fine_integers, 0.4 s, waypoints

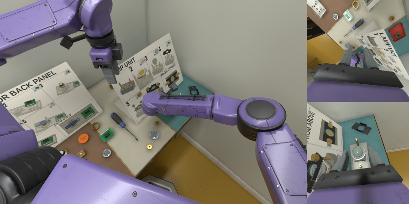R 547 49 84, 70 -34 -63, -44 -90 0, 58. L 396 256 334, -1 0 -100, 96 26 -1, 34. Base. Head 18 56. Camera 118 22 674, 53 17 -83, 31 -95 0
54689,4930,8429,26055,-6052,12434,5825,39646,25588,33367,-19018,-24916,88,3412,0,0,0,3164,9764

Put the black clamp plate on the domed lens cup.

55993,2525,12295,27456,-2869,12966,6039,39610,25589,33384,-19021,-24919,83,3412,-1,-1,-10,3162,9763
